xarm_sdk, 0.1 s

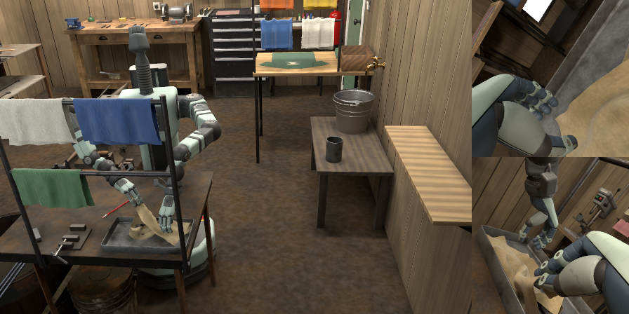R 549 -10 819, 25 48 -84, 79 41 46, 0, tips 11 35 105, 17 42 105, 4 41 106, -11 38 103. L 671 105 784, -1 1 -100, -95 32 1, 40, tips 12 -13 104, 18 -65 106, 3 -66 105, -11 -66 102. Base. Camera 1912 309 1724, -88 4 -47, 7 100 -4
right.set_servo_cartesian([549.2, -10.4, 819.2, 151.1, -15.9, 126.0])
right.set_gripper_position(0)
right.move_thumb(11.0, 34.9, 105.0)
right.move_index(17.4, 41.7, 105.3)
right.move_middle(4.1, 40.8, 105.7)
right.move_ring(-10.7, 38.4, 102.5)
left.set_servo_cartesian([671.5, 104.9, 784.3, 179.5, 0.3, -108.6])
left.set_gripper_position(424)
left.move_thumb(12.1, -12.8, 104.4)
left.move_index(17.8, -65.5, 105.6)
left.move_middle(3.2, -65.7, 105.5)
left.move_ring(-10.7, -66.1, 102.0)
base.move(0.0, 0.0, 0.0)

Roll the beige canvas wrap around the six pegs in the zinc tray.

right.set_servo_cartesian([549.2, -10.3, 819.3, 151.1, -15.9, 126.0])
right.set_gripper_position(3)
right.move_thumb(15.9, 65.7, 88.7)
right.move_index(15.7, 24.9, 96.9)
right.move_middle(4.0, 31.4, 99.7)
right.move_ring(-10.6, 38.3, 102.5)
left.set_servo_cartesian([671.6, 103.3, 784.5, 179.0, 0.4, -109.1])
left.set_gripper_position(426)
left.move_thumb(12.3, -12.7, 104.4)
left.move_index(17.8, -65.7, 105.6)
left.move_middle(3.3, -65.8, 105.4)
left.move_ring(-10.6, -66.0, 101.9)
